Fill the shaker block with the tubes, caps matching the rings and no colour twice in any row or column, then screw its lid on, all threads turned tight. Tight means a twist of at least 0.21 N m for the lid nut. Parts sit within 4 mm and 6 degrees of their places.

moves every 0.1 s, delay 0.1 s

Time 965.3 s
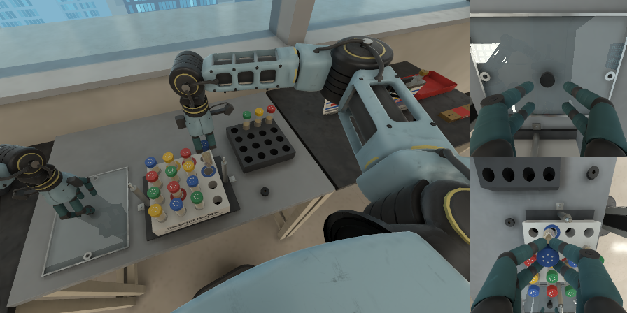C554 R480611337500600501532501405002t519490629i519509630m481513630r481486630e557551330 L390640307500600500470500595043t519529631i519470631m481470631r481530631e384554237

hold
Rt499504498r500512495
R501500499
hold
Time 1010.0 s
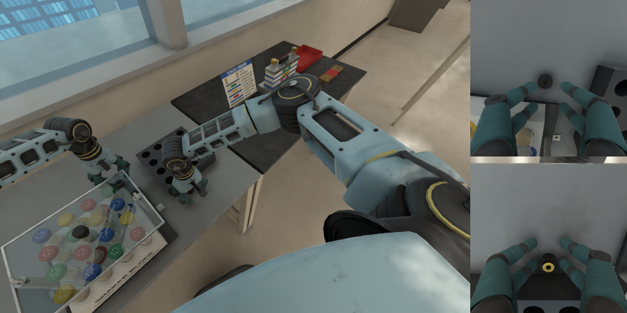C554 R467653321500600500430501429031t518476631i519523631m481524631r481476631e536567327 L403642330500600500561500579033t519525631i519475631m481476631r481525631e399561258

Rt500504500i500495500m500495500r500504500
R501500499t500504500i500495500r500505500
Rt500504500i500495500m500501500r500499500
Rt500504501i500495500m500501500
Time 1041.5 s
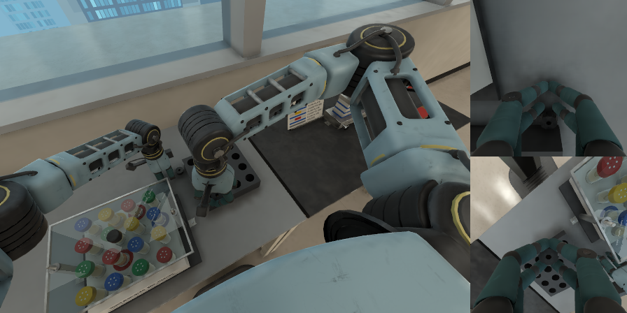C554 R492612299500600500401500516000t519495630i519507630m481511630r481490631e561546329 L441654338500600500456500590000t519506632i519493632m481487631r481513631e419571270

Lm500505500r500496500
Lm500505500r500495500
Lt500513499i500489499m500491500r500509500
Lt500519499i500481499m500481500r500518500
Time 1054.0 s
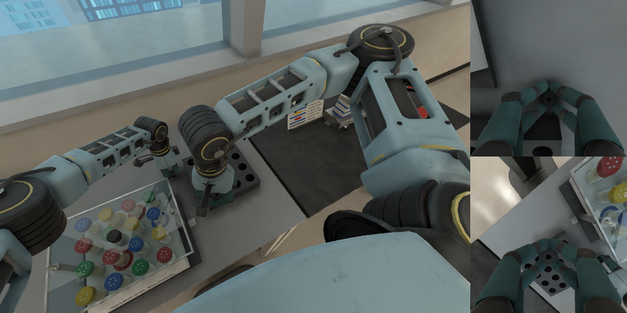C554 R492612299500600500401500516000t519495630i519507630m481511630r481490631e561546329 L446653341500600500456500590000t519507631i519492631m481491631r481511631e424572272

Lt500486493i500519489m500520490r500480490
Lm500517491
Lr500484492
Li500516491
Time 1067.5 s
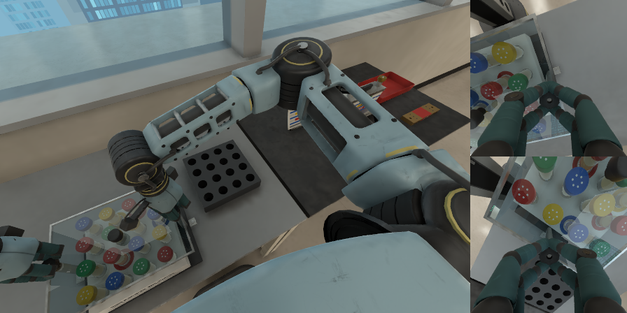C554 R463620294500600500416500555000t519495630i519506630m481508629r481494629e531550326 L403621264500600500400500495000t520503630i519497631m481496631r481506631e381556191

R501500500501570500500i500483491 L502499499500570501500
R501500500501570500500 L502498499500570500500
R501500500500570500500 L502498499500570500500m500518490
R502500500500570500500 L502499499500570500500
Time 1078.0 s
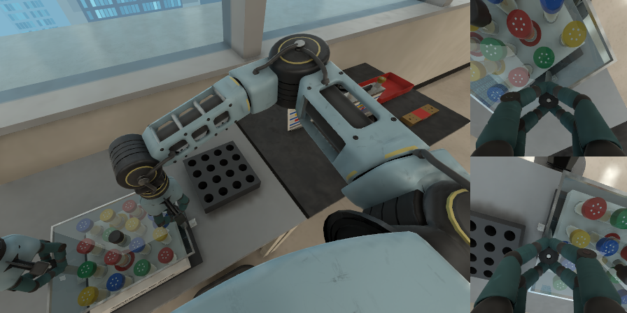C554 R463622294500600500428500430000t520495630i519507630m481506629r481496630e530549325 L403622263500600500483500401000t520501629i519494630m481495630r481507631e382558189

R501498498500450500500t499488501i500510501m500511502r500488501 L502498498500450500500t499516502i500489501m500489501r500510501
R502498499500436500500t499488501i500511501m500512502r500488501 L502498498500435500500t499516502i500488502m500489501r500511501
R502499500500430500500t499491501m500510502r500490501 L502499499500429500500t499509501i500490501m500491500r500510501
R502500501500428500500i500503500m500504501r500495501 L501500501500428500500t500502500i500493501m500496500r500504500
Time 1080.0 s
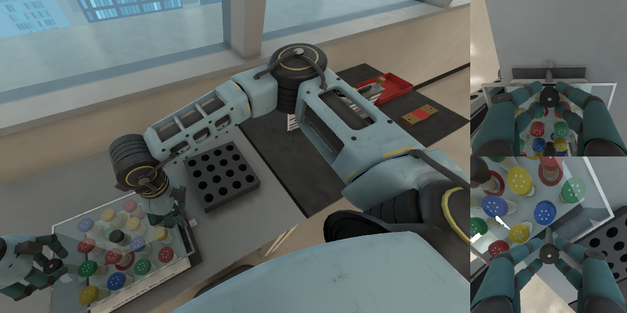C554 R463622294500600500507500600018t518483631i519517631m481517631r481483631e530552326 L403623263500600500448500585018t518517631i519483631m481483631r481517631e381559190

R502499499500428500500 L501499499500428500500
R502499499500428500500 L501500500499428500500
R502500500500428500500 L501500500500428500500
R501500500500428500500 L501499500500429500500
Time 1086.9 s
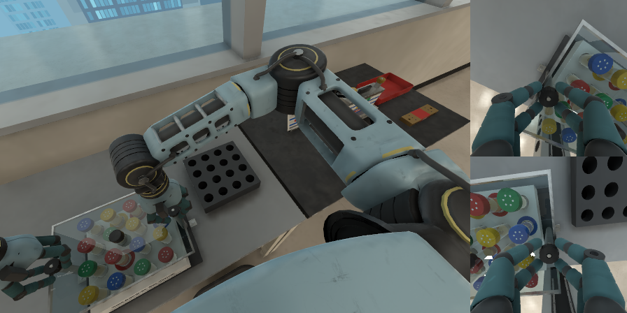C554 R463622294500600500589500545018t519483631i519517631m481517631r481483631e530553326 L403623263500600500546500589018t518517631i519483631m481483631r481517631e381560190

R502499500500428501500 L501499500500428500500e499497501
R502499500500429500500 L502500500500428500500
R501499500500429500500 L502499500500428500500
R501500500500428500500 L502500499500428500500
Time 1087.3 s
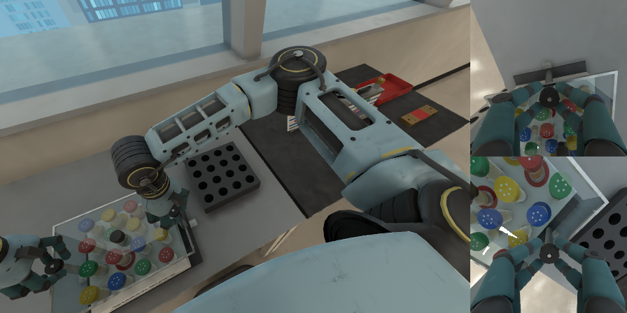C554 R463623294500600500528500596018t519483631i519517631m481517631r481483631e531553326 L403624263500600500466500594018t518517631i519483631m481483631r481517631e381560190

R501500499500428501500 L501499499500428500500
R501500499500428501500 L501499499500428500500
R501499499500428500500 L501499500500428500500
R501499500500428500500 L501499500500428500500
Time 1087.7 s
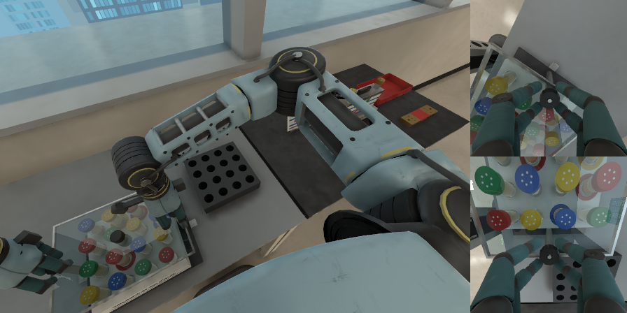C554 R463623294500600500448500585018t519483631i519517631m481517631r481483631e531554326 L403624263500600500408500538018t518517631i519483631m481483631r481517631e381560190

R501499500500428500500 L501499500500428500500
R502500500500429500500 L501499499500428500500
R502500500500429500500 L502499499500428500500
R502500500500432500500 L502499499500432500500
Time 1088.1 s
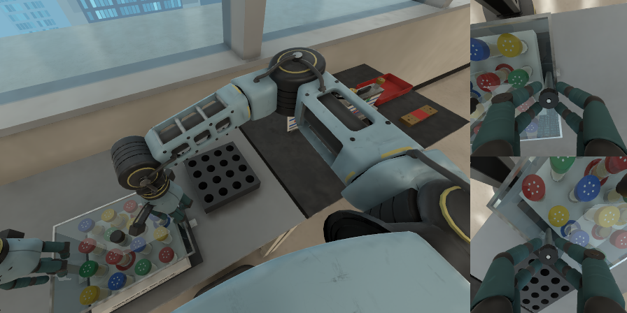C554 R463623294500600500402500519018t519483631i519517631m481517631r481483631e531554326 L403624263500600500410500457018t518517631i519483631m481483631r481517631e382560190

R501499499500451500500 L502500500500452500500
R501499499500473500500 L501500500500474500500
hold
hold
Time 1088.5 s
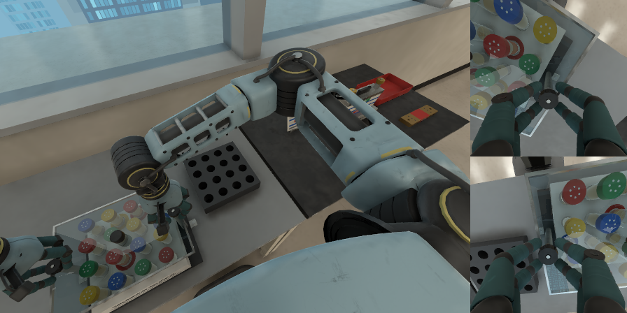C554 R463623294500600500406500467018t519483631i519517631m481517631r481483631e530554326 L403624263500600500443500418018t518517631i519483631m481483631r481517631e381561190

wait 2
R501500500500502500500t500505500i500494500m500495500r500505500 L502499499500502500500t500495500i500505500m500505500r500494500
R501500500500505500500 L502499499500505500500
R501500500500512500500t500505500i500494500m500495500r500505500 L501499499500511500500t500495500i500505500m500505500r500494500
R502499499500520500500t500505500i500494500m500495500r500505500 L501499500500520500500t500495500i500505500m500505500r500499500
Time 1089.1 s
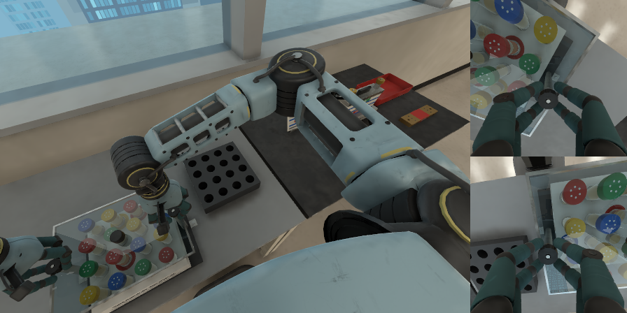C554 R463623294500600500405500468011t519486631i519513631m481514631r481486631e530554326 L403624263500600500442500418012t518514631i519486631m481486631r481514631e381561190

R502499499500537501500t500505500i500494500m500495500r500505500 L501499500500536500500t500495500i500505500m500500499
R502499499500553501500t500505500i500494500m500499500r500500499 L502500500500553500500t500495500i500505500m500500499r500500499
R502500499500564500500t500505500r500499500 L502500499500564501500t500495500i500505500
R502500499500569500500t500504498i500494497m500493497r500506498 L502499499500569501500t500497500i500501500m500500501r500498499
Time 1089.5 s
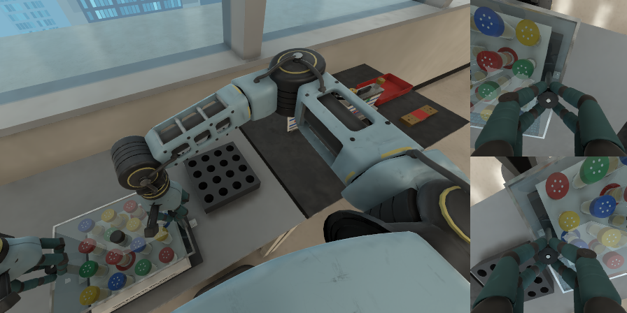C554 R463623294500600500400500503000t519491631i519507632m481511632r481490631e531554326 L403624263500600500418500443001t519508631i519491631m481488631r481513632e382561190

R501500499500570500500t500508496i500487493m500485494r500514495 L501499499500570501500t500497498i500507497m500508498r500491497
R501500499500570500500t500512493i500480489m500478490r500520491 L501499500500571500500t500493496i500514493m500515494r500483493
R501499499500570500500t500512494i500480489m500479490r500519491 L501499500500571500500t500490494i500519489m500519490r500478490
R501499499500571500500m500481490 L502499500500571500500m500517491
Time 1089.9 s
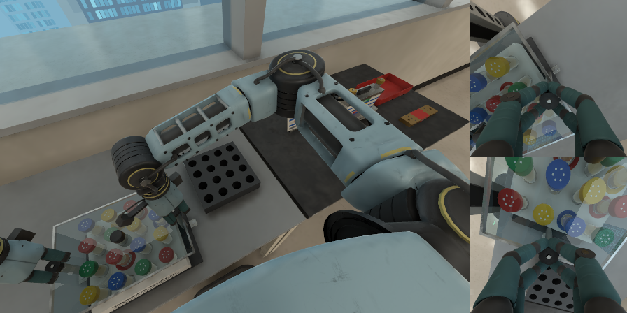C554 R463623294500600500440500580000t519495630i519504630m481507630r481494630e531555326 L403624263500600500404500530000t519505630i519493631m481490630r481512631e382561190

R501499499500571500500e498498499 L502499500500570500500
R501499499500571501500 L502499500500570500500i500517491r500481491
R501499499501571501500 L502499500500570500500
R502499498501571501500 L503499499500571500500
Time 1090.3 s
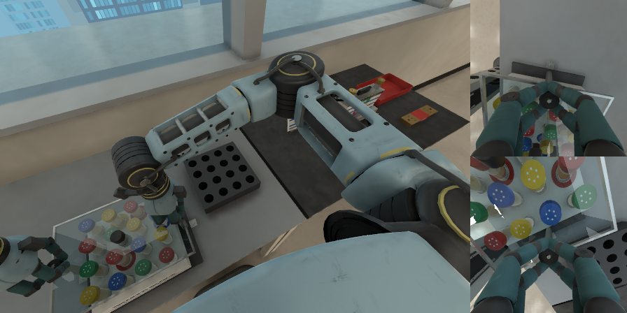C554 R463624294501600500507500600000t520496629i519503630m481507630r481494630e531555326 L403624263500600500447500585000t519504629i519494630m481491630r481511631e382561190

R501499498500570500500 L503498499500571500500
R501499498500570500500 L503498499500571500500
R501499498500570500500 L503498499500571500500
R502498498500571501500 L503498499500571500500
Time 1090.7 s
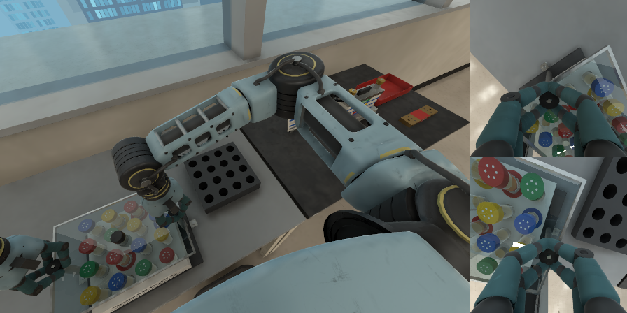C554 R463624294501600500577500563000t520497629i519503630m481507631r481494630e531556326 L403624263500600500525500597000t519504629i519494630m481491630r481510631e382561190

R501499498500571501500 L503499499500571500500
R501499498500571501500 L503499498500570500500
R501499498500571500500e499499500 L503499498500570500500
R501499498500570500500 L503499498500570499500
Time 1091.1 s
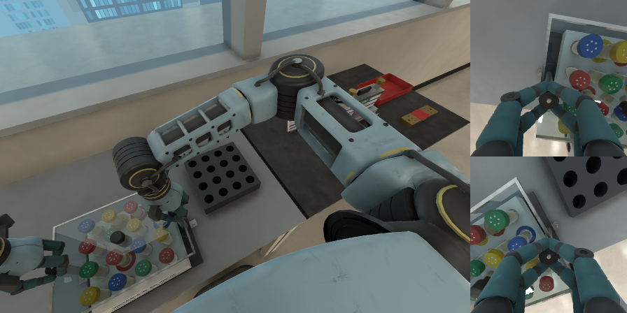C554 R463624294500600500599500487000t520497629i519503630m481507630r481494630e531557326 L403624263499600500588501548000t519504629i519493630m481491630r481510631e382561190

R501499498501570500500 L503499498500571499500
R501499498501570500500 L503498498500571500500
R501499498500571500500 L503498498500571500500
R501499499500571500500 L502499498500571500500
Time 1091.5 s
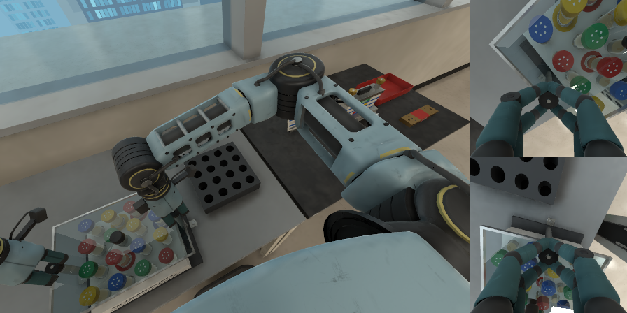C554 R463624294500600500559500419000t520496629i519503630m481507630r481494630e531556326 L403624263500600500595500470000t519504629i519493630m481491630r481510630e382561189

R501499499500571500500 L502499498499571500500
R501499499500571500500 L502499498500570500500
R501499499500571500500 L502499498500570500500
R501499499500567500500e500501500 L502498498500567500500
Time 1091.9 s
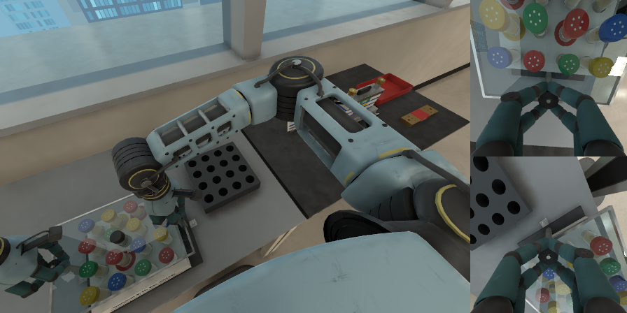C554 R463624294500600500482500402000t520496629i519503630m481507630r481494630e531557326 L403624263500600500543500410000t519504629i519493630m481491630r481510630e382561190

R501499499500548500500 L502498498500548501500
R501499499500526500500 L502499498500526501500
hold
hold
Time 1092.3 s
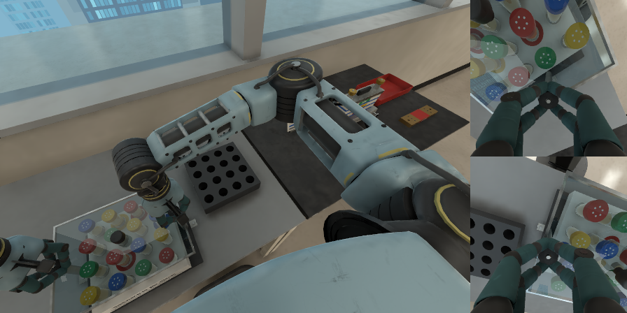C554 R463624294500600500429500430000t520496629i519503630m481507630r481494630e531558326 L403625263500600501484501401000t519504629i519493630m481491630r481510630e382561190

hold
L502498499499500500500
hold
hold
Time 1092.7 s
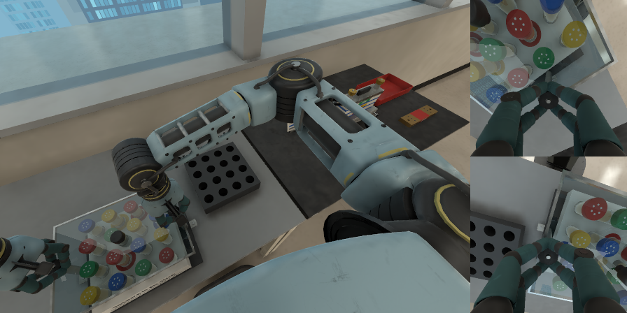C554 R463624294500600500427500431000t520496629i519503630m481507630r481494630e531558326 L403625263500600500482500402000t519504629i519493630m481491630r481510630e382561190

hold
R501499499500496500500t499507496i500486492m500484492r500515492 L502498498500496500500t499493496i500515492m500514493r500485492
R501499499500489500500t499499499i500497497m500494497r500505497 L502498498501488500500t499501499i500505496m500505497r500493496
R501498499500470500500t499490501i500509500m500506500r500494500 L502498498501469500500t499509502i500494500m500496501r500504500
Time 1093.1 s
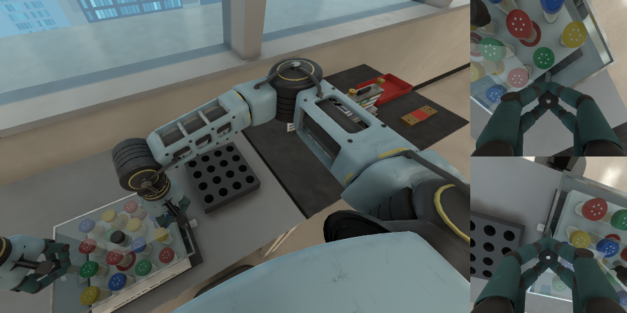C554 R463624294500600500429500430000t520496629i519503630m481506630r481494630e531558326 L403625263500600500483500401000t519505629i519493630m481491630r481510630e382562190

R501498499500451500500t499488502i500514501m500511501r500490501 L502499499500450500500t499512502i500490501m500493501r500507501
R501499499500436500500t499487502i500514501m500512501r500490501 L501499499500435500500i500489501m500493501r500508501
R501499499500430500500t499491501i500512501m500511501r500491500 L501499499500430500500t500506501i500490501m500494501
R502500500500428500500t500496500i500504500m500505500r500497500 L501499499500428500500i500496500m500497500r500503500
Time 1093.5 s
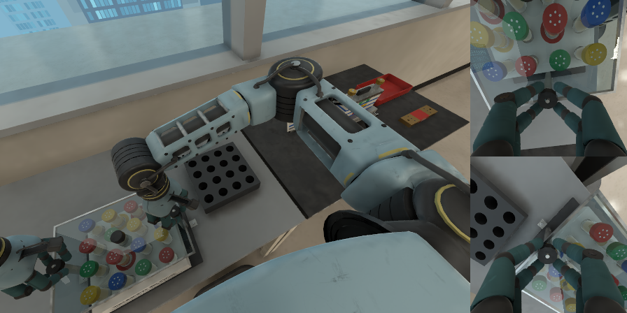C554 R463624294500600500476500403016t519483631i519516631m481516631r481484631e531558327 L403624263500600500538500408015t518516631i519485631m481483631r481516631e381561190

R502500500500428500500t500501500m500501500 L501499500500428500500i500499500m500499500r500501500
R502500500500428500500i500498500m500498500 L501499500500428500500i500501500m500501500r500499500
R501499500500429500500r500501500 L501499500500428500500
R501499499500429500500 L502499499500428500500i500501500
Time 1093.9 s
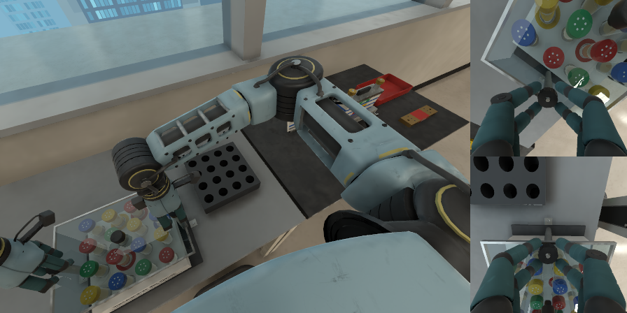C554 R463624294500600500555500417019t519482631i519518631m481518631r481482631e531557327 L403624263500600500594500466019t518517631i519482631m481482631r481517631e382562190

R501499499500428500500 L502500499500428500500
R502500499500428500500 L502500499500429500500
R502500500500428500500 L501499500500429501500
R502500500500428500500 L501499500500428501500
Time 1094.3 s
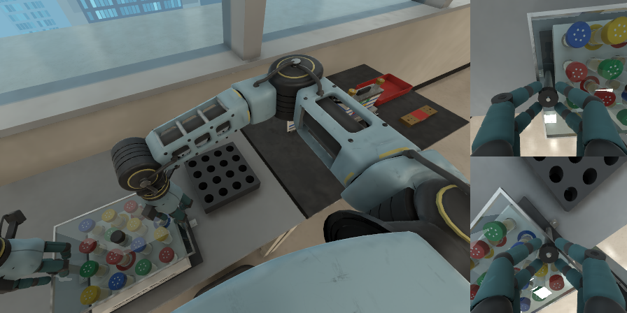C554 R463624294500600500600500494018t519483631i519517631m481517631r481483631e531557327 L403624263500600500584500555018t518517631i519483631m481483631r481517631e382562190

R501500500500428500500 L501499500500428500500
R501499499500428500500 L502499499500428500500
R501499499500428500500 L502499499500428500500
R502499499500428500500 L502499499500428500500
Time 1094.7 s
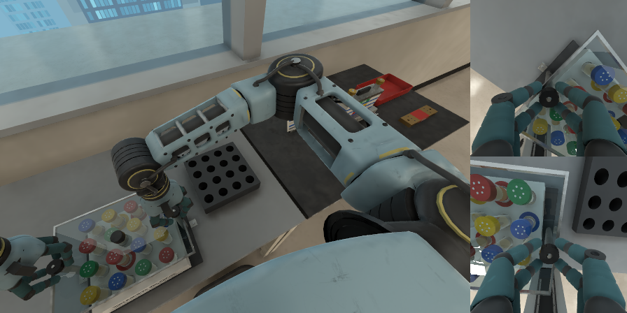C554 R463624294501600500578499562018t519483631i519517631m481517631r481483631e531556326 L403624263500600500526500596018t518517631i519483631m481483631r481517631e382562190

R502500500500428500500 L501499500500428500500
R502500500499429500500e501495500 L501499500500429500500
R501499500499429500500 L501500500500428500500
R501499500499429500500 L501500499500428500500
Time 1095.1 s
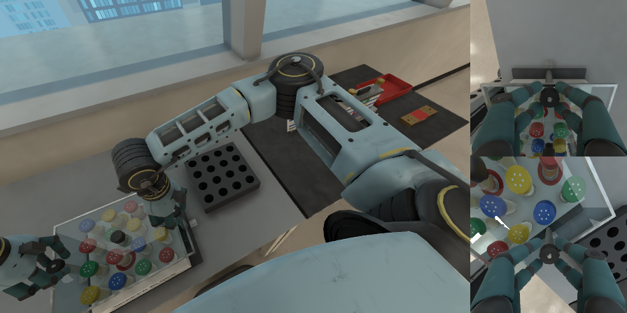C554 R463624294501600500507500600018t519483631i519517631m481517631r481483631e530556326 L403624263500600500447500585018t518517631i519483631m481483631r481517631e382562190

R501499499500428501500 L501500499500428500500
R501500499500428501500 L501499499500429500500
R501500499500428500500 L502499500500429500500
R502500500500428500500 L502499500500428500500
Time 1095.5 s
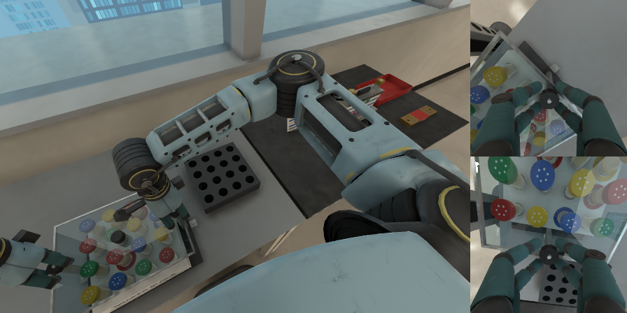C554 R463624294500600500432500573018t519483631i519517631m481517631r481483631e531555327 L403625263500600500402500518018t518517631i519483631m481483631r481517631e382562190

R502500500500428500500 L502499500500428500500
R502499500500428500500 L501499499500428500500
R501499500500432500500 L501499499500432500500
R501499499500451500500 L501499499500451500500
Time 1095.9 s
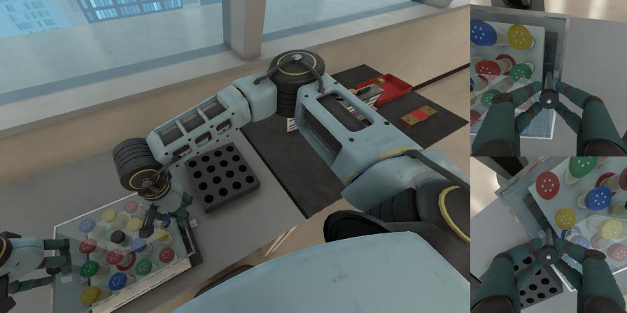C554 R463624294500600500401500489018t519483631i519517631m481517631r481483631e531555326 L403625263500600500426500432018t518517631i519483631m481483631r481517631e382563190

hold
R501500499500491500500 L501500500500491500500
hold
hold
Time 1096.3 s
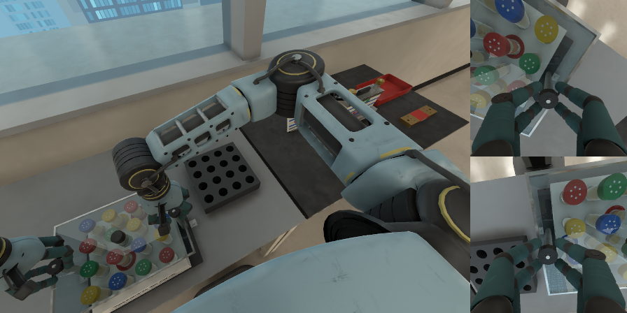C554 R463624294500600500406500466018t519483631i519517631m481517631r481483631e531555326 L403625263500600500444500417018t518517631i519483631m481483631r481517631e382563190

L502499499
R502499500500501500500t500505500i500496500m500495500r500505500 L502499499500501500500t500494500i500505500m500506500r500495500
R502499500500503500500 L502499499500503500500
R502499500500508500500t500505500i500495500m500495500 L501499499500508500500t500494500r500495500
R501500499500515500500t500505500i500495500m500495500r500505500 L501499499500514500500t500494500i500505500m500501500r500495500
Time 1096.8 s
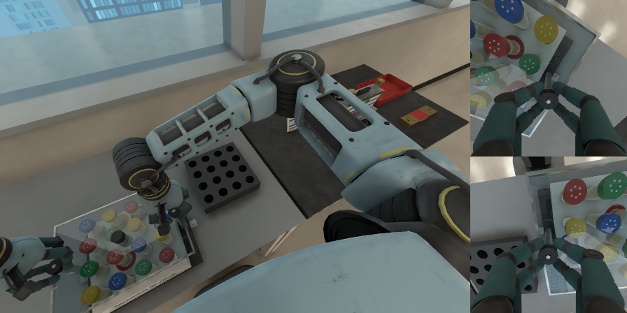C554 R463624294500600500405500468011t519487631i519514631m481513631r481486631e531555327 L403625263500600500442500418009t518512632i519486631m481486632r481513631e382563190

R501500499500528500500t500505500i500495500m500497500r500505500 L501499499500528500500t500494499i500505500r500499499
R501500499500546500500t500505500i500495500m500500499r500505500 L501499499500546500500t500494499
R502500499500560500500t500506500i500495500m500501500r500505500 L502499500500561500500i500505500
R502500499500569500500i500495500r500505500 L502499500500569500500t500494497i500508496m500511496r500489496
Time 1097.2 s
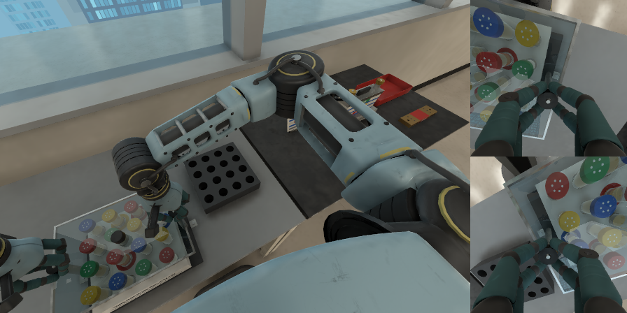C554 R463624294500600500400500504001t519491632i519509631m481512631r481491631e531555326 L403625263500600500417500444000t519506631i519491631m481487632r481513631e382563190

R501499499500571500500t500506497i500493497m500492497r500508497 L502500500500571500500t500485491i500523486m500527486r500472486
R501500499501572500500t500517490i500476486m500474487r500524486e498498499 L501500499500572500500t500476484i500536473m500538473r500460473
R500500499501572500500t500526483i500463472m500461474r500536473 L501499499500572500500t499476483i500535471m500537471r500461470
R501499499501572501500t500528481i500460468m500461470r500539468 L502498499500573501500i500534472m500533473r500464471
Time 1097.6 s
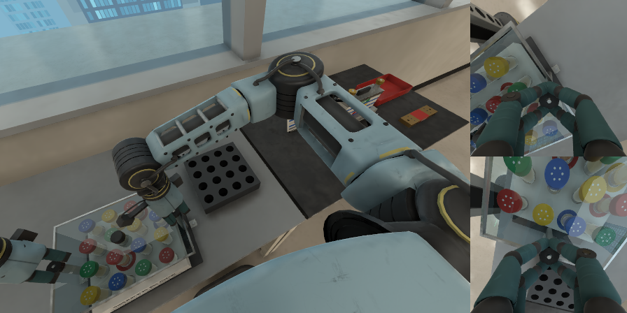C554 R463624294501600500434501575000t519495630i519506631m481507630r481495630e531556326 L403625263500600500402500522000t520501628i519496629m481498627r481505629e382563190

R501498499500572501500r500535470 L502498498501572501500m500528476r500466472
R501498498500572501500t498525483i500464470m500466472r500533471 L502498498501572500500
R501498498500573500500 L502498499500572500500e498496501
R500498498500573500500i500463469 L502498499500573500500
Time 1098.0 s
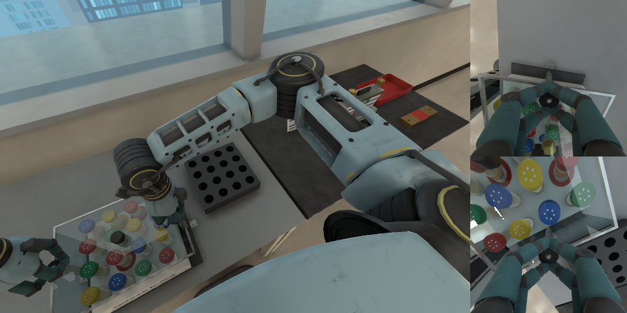C554 R463625294500600500511500599000t521498629i519504630m481504629r481499629e531556326 L403625263500600500450500587000t520500627i519495630m481500627r481506629e382563189

R500498499500573500500 L502498499500573500500t498479486m500528477
R501498499500572500500 L502498499500572500500
R501498499501572500500e499499500 L502498499500572500500i500536470
R501498499501572500500 L502498499500572500500
